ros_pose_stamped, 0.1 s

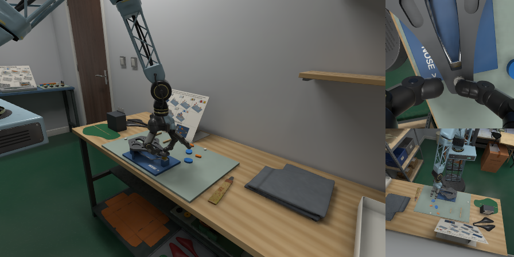R 556 -196 95, 0 0 -100, 91 -41 0, 14, tips 0 -20 158, 30 125 157, 0 17 160, -30 124 157. Base. Camera -36 -726 514, 79 50 -36, 55 -84 4
pose: {position: {x: 0.5561, y: -0.1963, z: 0.0952}, orientation: {x: -0.840, y: -0.543, z: 0.000, w: 0.003}}
gripper: {position: 0.0139}
thumb: {thumb_x: 0.0000, thumb_y: -0.0200, thumb_z: 0.1578}
index: {index_x: 0.0303, index_y: 0.1245, index_z: 0.1569}
middle: {middle_x: 0.0000, middle_y: 0.0172, middle_z: 0.1599}
ring: {ring_x: -0.0303, ring_y: 0.1241, ring_z: 0.1573}
base: {forward: 0.0000, left: 0.0000, turn_left: 0.000}

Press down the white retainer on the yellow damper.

pose: {position: {x: 0.5680, y: -0.2016, z: 0.0971}, orientation: {x: -0.840, y: -0.543, z: 0.002, w: 0.005}}
gripper: {position: 0.0178}
thumb: {thumb_x: 0.0000, thumb_y: -0.0202, thumb_z: 0.1581}
index: {index_x: 0.0303, index_y: 0.1238, index_z: 0.1577}
middle: {middle_x: 0.0000, middle_y: 0.0212, middle_z: 0.1649}
ring: {ring_x: -0.0303, ring_y: 0.1244, ring_z: 0.1570}
base: {forward: 0.0002, left: 0.0000, turn_left: 0.000}
